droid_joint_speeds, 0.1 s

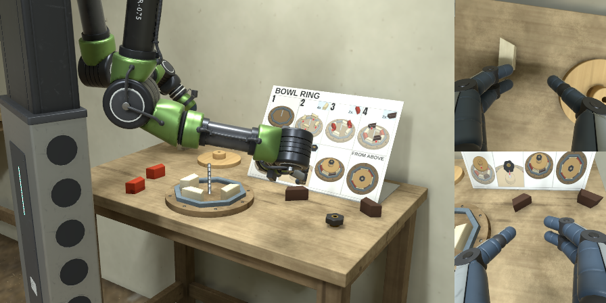R joints 37 -18 97 59 -105 4, 403 -217 132, 71 41 -58, 51 -86 0, 38, tips 0 -28 145, 12 27 146, -12 27 146. L joints 35 3 83 41 -78 64, 501 422 78, 31 19 -93, 40 -92 -5, 46, tips 0 32 146, 12 -31 147, -12 -31 147. Torso joints 807. Base. Camera -436 -1178 600, 54 79 -31, 83 -56 0

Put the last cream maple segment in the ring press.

[0.03, 0.00, -0.01, 0.00, -0.03, -0.02, 0.70, 0.000, 0.000, 0.000, 0.000, 0.000, 0.000, 0.000, 0.000, 0.000, -0.01, -0.02, 0.04, -0.01, 0.00, 0.01, 0.63, 0.000, 0.000, 0.000, 0.000, 0.000, 0.000, 0.000, 0.000, 0.000, 0.000, 0.004, 0.175, 0.00]
